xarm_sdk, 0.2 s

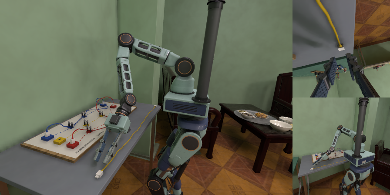R 257 476 57, -2 82 -58, -100 -3 -1, 28. Base. Camera -54 883 456, 31 -90 -29, -94 -34 4
arm.set_servo_cartesian([257.2, 475.5, 57.4, -178.7, 54.8, -87.0])
arm.set_gripper_position(172)
base.move(0.0, 0.0, 0.0)

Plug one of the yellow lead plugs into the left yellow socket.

arm.set_servo_cartesian([253.2, 485.8, 39.0, -178.8, 54.8, -87.5])
